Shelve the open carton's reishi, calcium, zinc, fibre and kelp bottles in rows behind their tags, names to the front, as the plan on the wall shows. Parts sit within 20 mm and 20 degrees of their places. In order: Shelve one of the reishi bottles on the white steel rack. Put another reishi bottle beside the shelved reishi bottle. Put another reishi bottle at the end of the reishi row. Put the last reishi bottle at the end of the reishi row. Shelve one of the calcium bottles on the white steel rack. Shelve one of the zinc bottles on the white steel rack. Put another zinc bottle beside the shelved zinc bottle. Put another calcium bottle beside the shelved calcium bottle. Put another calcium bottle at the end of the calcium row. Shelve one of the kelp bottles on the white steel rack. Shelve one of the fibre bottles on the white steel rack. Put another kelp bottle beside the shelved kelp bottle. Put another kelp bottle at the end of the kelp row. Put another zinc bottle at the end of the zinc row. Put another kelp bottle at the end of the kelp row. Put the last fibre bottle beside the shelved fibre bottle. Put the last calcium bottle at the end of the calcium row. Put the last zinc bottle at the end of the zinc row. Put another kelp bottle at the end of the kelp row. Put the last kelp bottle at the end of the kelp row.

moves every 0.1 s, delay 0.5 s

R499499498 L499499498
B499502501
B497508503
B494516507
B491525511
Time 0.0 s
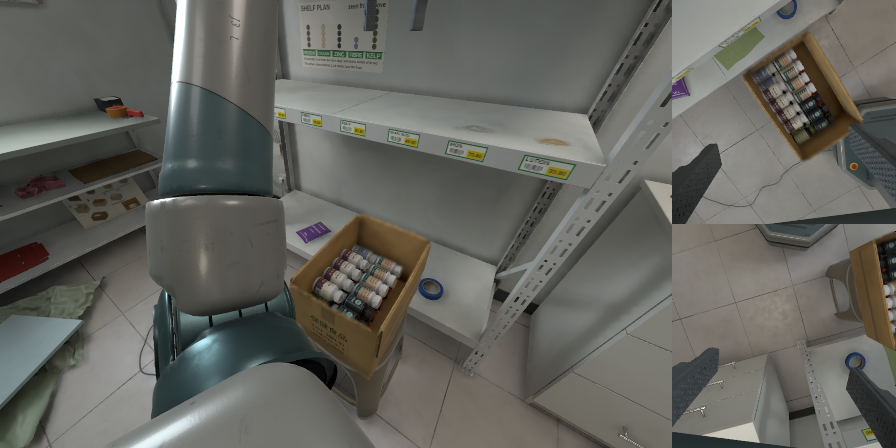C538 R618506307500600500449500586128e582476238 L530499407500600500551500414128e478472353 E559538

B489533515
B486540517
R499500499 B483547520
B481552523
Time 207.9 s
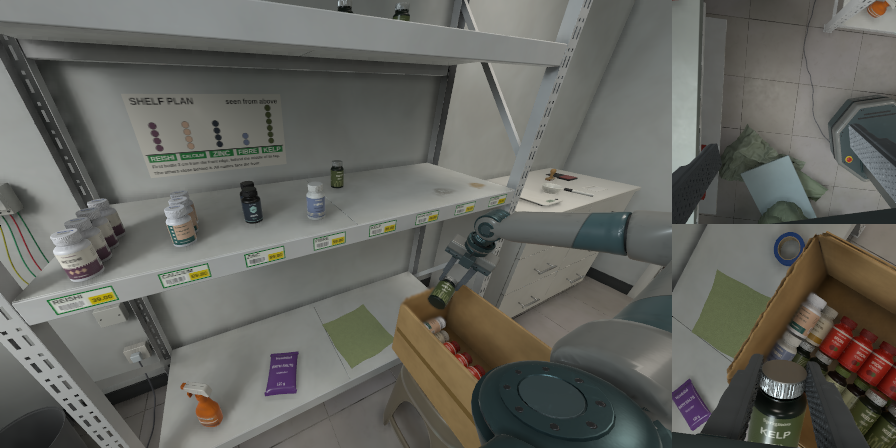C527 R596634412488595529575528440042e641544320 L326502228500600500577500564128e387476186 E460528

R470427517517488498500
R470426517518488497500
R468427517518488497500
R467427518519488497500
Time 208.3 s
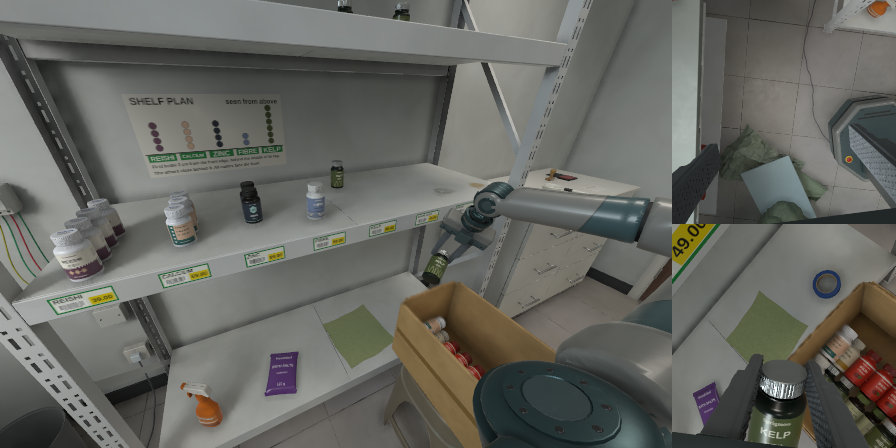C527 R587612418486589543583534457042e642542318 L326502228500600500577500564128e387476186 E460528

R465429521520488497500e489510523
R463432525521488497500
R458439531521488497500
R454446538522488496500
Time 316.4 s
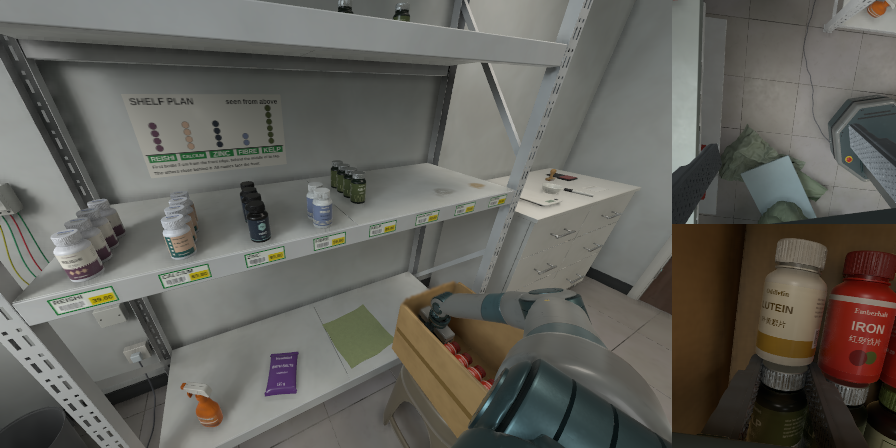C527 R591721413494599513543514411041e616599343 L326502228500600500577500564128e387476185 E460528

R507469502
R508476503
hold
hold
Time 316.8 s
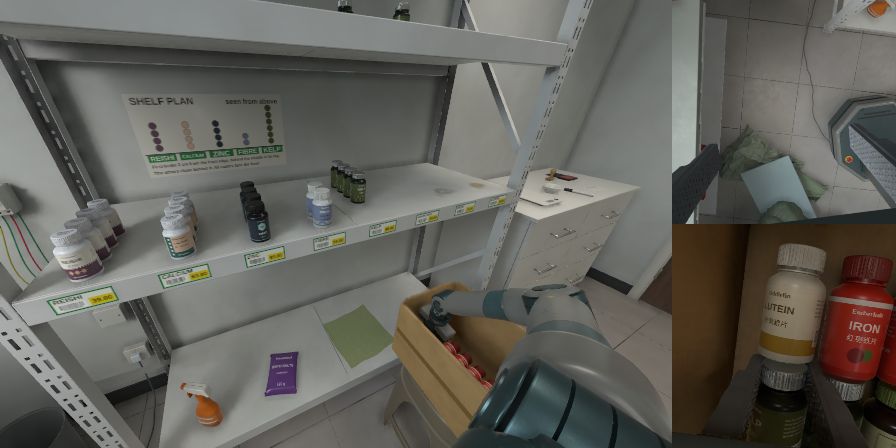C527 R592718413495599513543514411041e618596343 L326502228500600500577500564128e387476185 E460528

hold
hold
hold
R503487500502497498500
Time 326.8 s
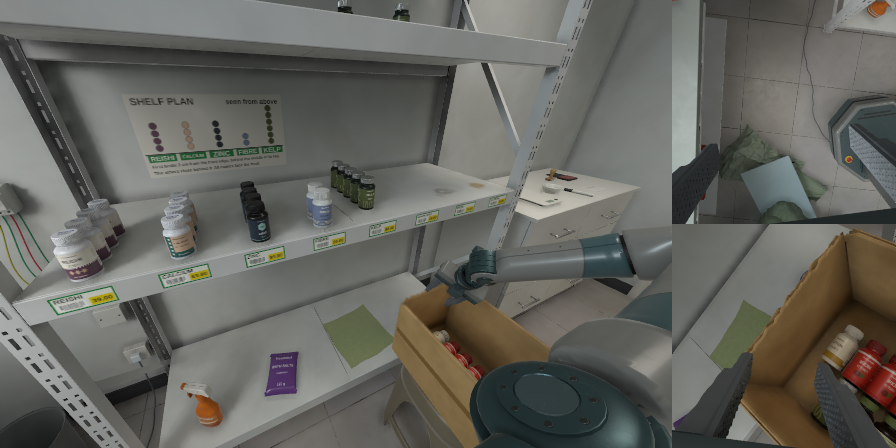C527 R589650409493586551576538447062e641545321 L326502228500600500577500564128e387476186 E460528

R508546489482516502500
R507542490483515501500
R506535491486512501500
R504527492489510501500
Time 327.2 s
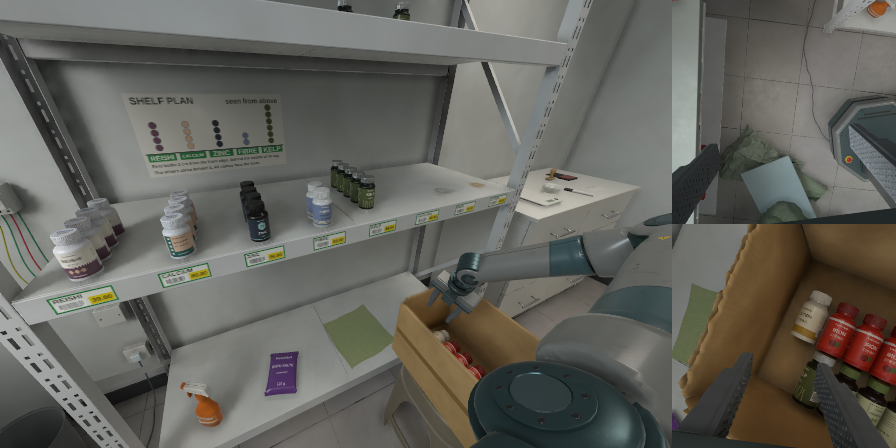C527 R593667406499595531563525427062e635551332 L326502228500600500577500564128e387476186 E460528

R503517494493506500500
hold
hold
R500499499500501500500
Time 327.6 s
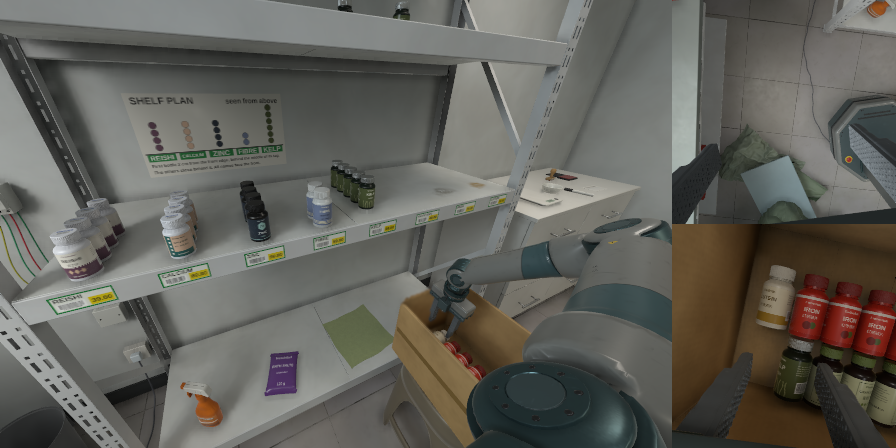C527 R596682403500599510548509413062e629559341 L326502228500600500577500564128e387476186 E460528

hold
hold
R500508499499500499487
R500518499498499499500
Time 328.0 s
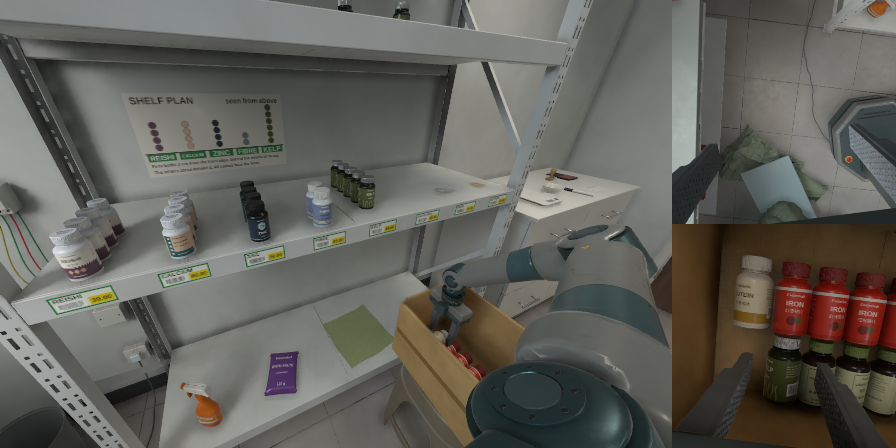C527 R597689401500600500541500409062e625564345 L326502228500600500577500564128e387476186 E460528

R500531499497498498500
R500539500496498498500
R501544500496498498500e474529519
R501544500497499498500e472530520
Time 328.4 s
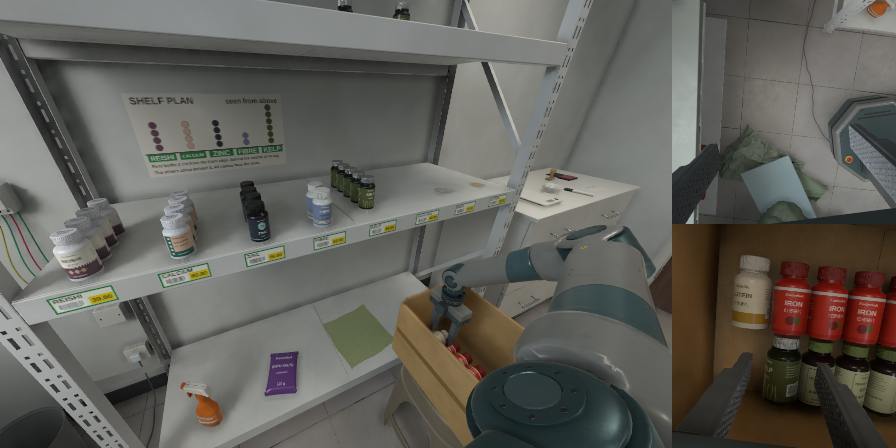C527 R597690401500600500540500408062e625564345 L326502228500600500577500564128e387476186 E460528

R501539499e476528516
R501533499
R501526498
R501521498500500500500
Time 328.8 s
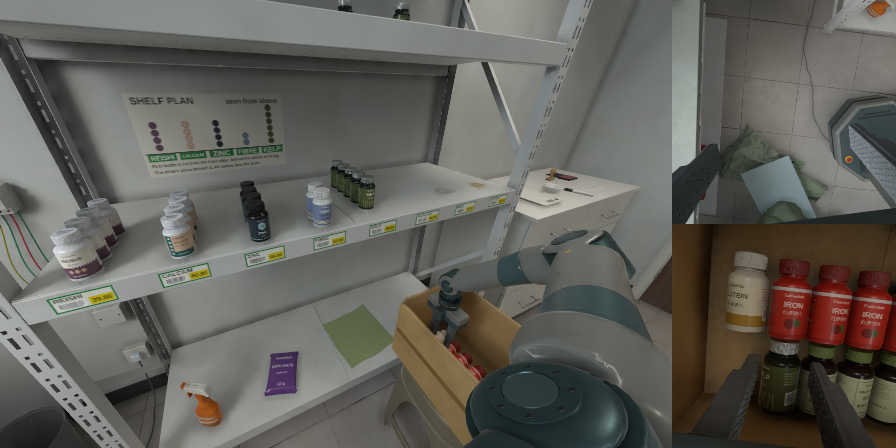C527 R597697401501600497541497409049e621569349 L326502228500600500577500564128e387476186 E460528

R501517498
R501515498
R500513499
R500512499
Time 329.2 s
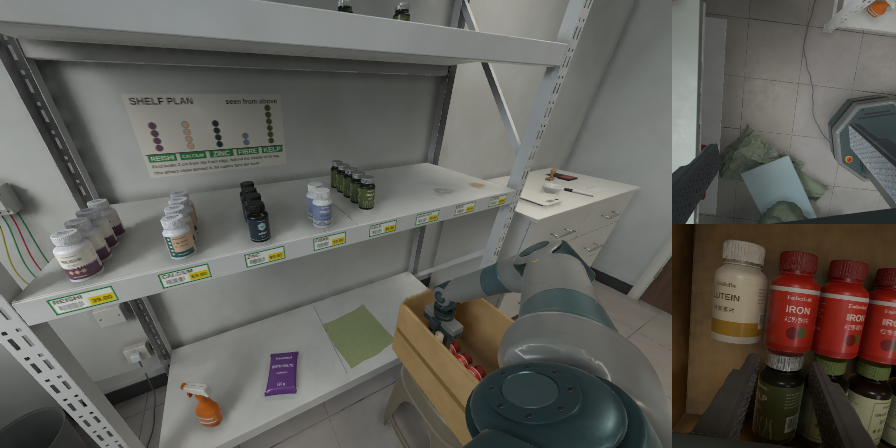C527 R597711401503600494542493409049e613578354 L326502228500600500577500564128e387476185 E460528

R500508499
hold
hold
hold
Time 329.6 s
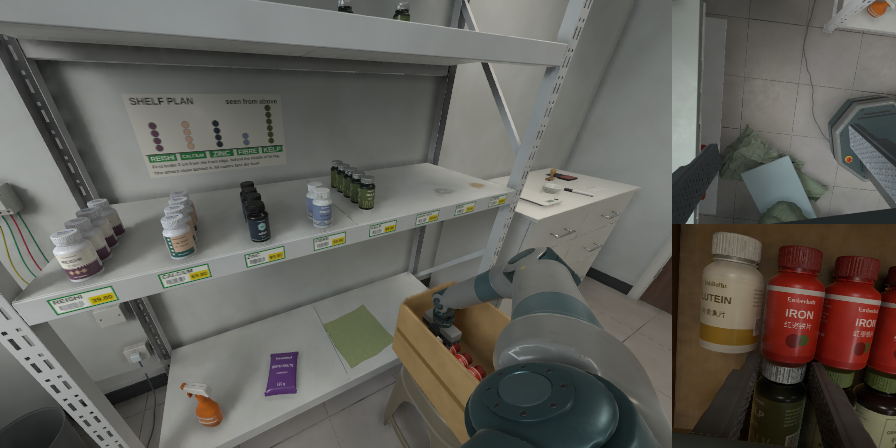C527 R597718400503600493542493409049e610583355 L326502228500600500577500564128e387476185 E460528

R500499499500500500460
R500499500500500500460
R500499500500500500490
R500499500500500500490
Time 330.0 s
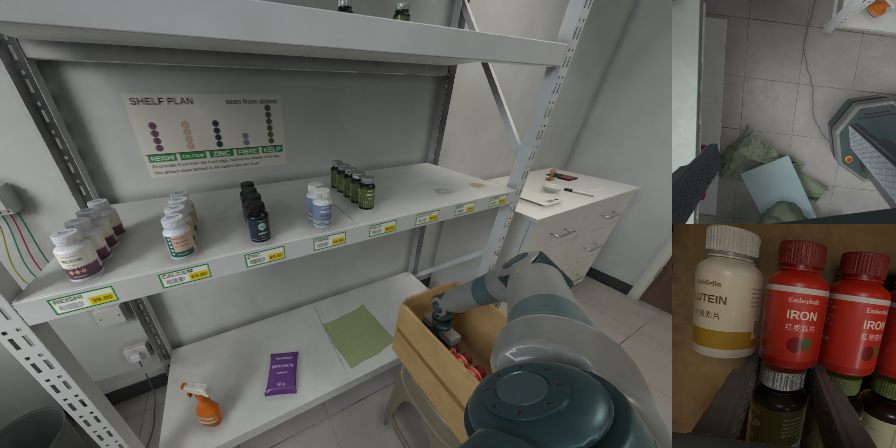C527 R597721400503600493542493409049e609586355 L326502228500600500577500564128e387476185 E460528

R500498499501500500490
R501497500
R501494500
R501487500500500500500
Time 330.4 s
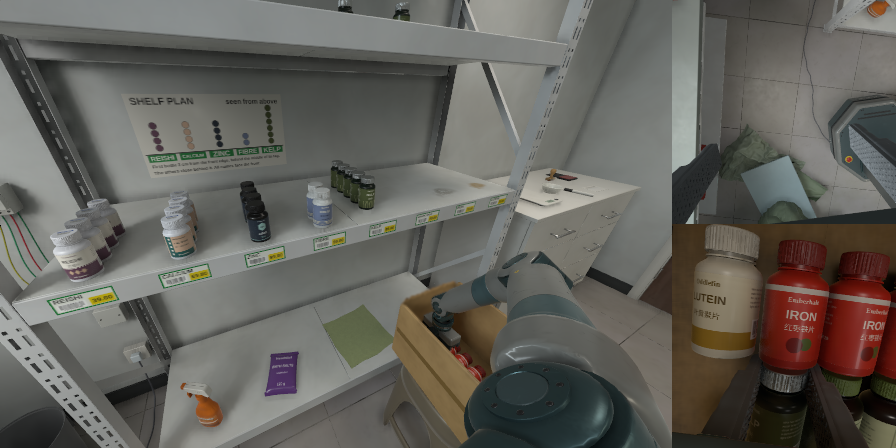C527 R597721400503600493542493409041e609586355 L326502228500600500577500564128e387476186 E460528

R500480499
R500473499
R501468499
R505468502
R509472503
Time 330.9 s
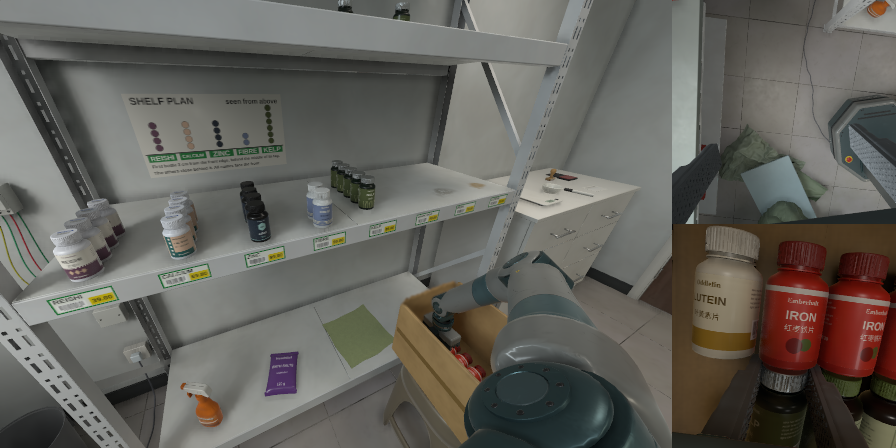C527 R597721400503600494542493409041e609585355 L326502228500600500577500564128e387476185 E460528

R508481503
hold
hold
hold
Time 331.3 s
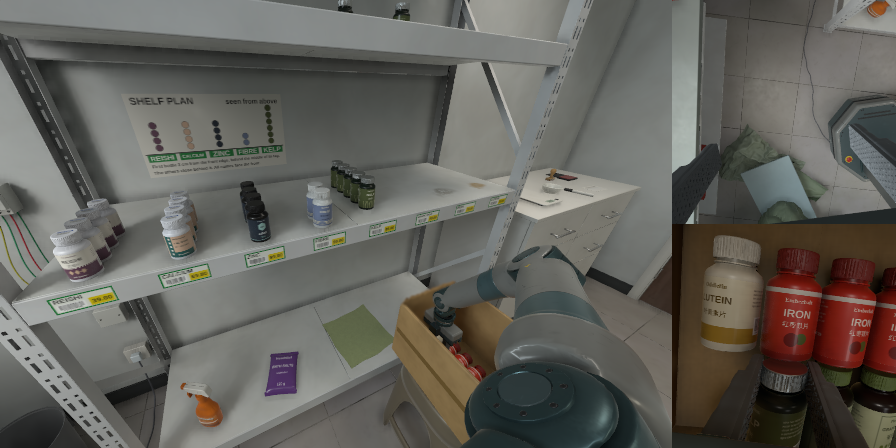C527 R598714400503600494542493409041e613580354 L326502228500600500577500564128e387476185 E460528

hold
R501489503503497500500
R503480506506495499500
R505467510510491499500
